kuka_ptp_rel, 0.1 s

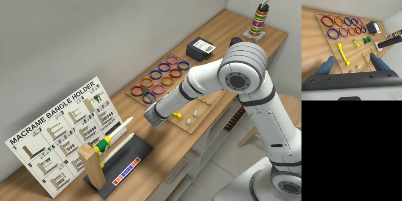R joints -30 31 119 -78 53 -91, 574 100 174, 53 -59 -60, -12 -76 64, 101. Torso joints 518. Base. Camera 15 547 1015, 54 -36 -76, -56 -83 0

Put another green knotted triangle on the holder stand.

PTP_REL {A1 2.40, A2 0.75, A3 -1.89, A4 2.59, A5 -0.86, A6 -1.22}
GRIP(89.5)
